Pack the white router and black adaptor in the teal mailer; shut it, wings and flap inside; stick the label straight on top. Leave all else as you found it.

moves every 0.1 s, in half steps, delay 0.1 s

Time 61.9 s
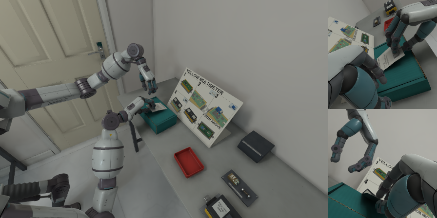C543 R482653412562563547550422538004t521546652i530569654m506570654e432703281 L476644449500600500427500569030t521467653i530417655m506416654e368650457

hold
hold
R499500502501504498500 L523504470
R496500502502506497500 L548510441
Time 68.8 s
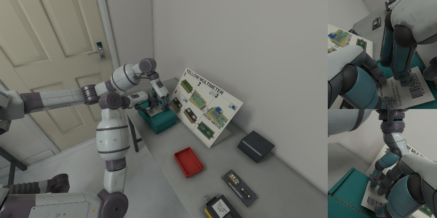C543 R478651410531593522575462554017t521539653i530576654m506577654e448685295 L497655424501600500427500568031t524468653i529417655m506416655e383653444

R488494492489498516500e520468514 Lm500497502
R484490489493500510500e524468497 Lt497502500
R481490485497500505500e521476490 Lt497501500
R486490488e511488495
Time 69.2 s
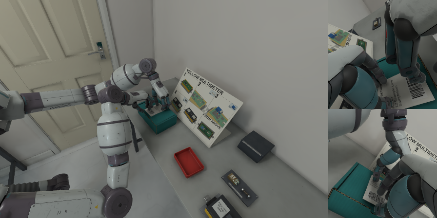C543 R474649408522596516578473556017t521539653i530576654m506577654e453677297 L497655423501600500427500568031t523468653i530417655m506416654e383653444

R493498495e503496499 Lt496501500
hold
Lt496500500
Lt496500500
Lt495500500m500497502
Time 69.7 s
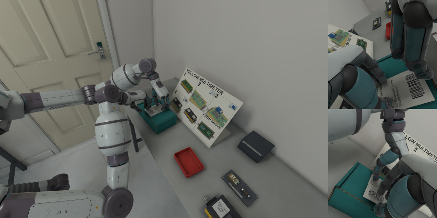C543 R472648406521597515578474557017t521540653i530576654m506577654e455676296 L497655423501600500427500568031t522468653i530417655m506416654e382654444

hold
R508504503
Li499500500m500498502
hold
hold
